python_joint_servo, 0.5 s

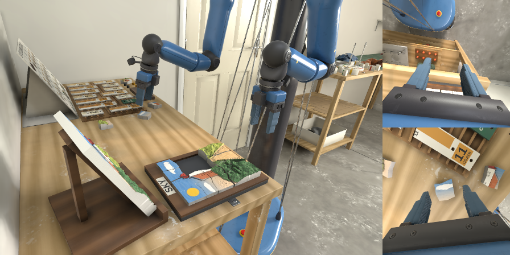R joints -11 3 109 -10 -106 -124, 465 -182 76, 13 -15 -98, -76 -65 0, 65. L joints 8 -34 143 0 -109 -9, 219 235 91, 0 0 -100, 1 100 0, 60. Torso joints 766. Base. Camera 792 709 416, -48 -76 -44, -86 51 5
right.servo_j([-0.184, 0.049, 1.909, -0.176, -1.852, -2.158])
right.gripper.move(0.065)
left.servo_j([0.146, -0.595, 2.488, 0.002, -1.895, -0.150])
left.gripper.move(0.060)
torso.move(0.766)
base.move(0.000, 0.000, 0.000)

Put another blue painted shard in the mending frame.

right.servo_j([-0.207, 0.043, 1.833, -0.173, -1.774, -2.130])
left.servo_j([0.145, -0.595, 2.488, 0.002, -1.894, -0.149])
base.move(0.000, 0.000, 0.001)
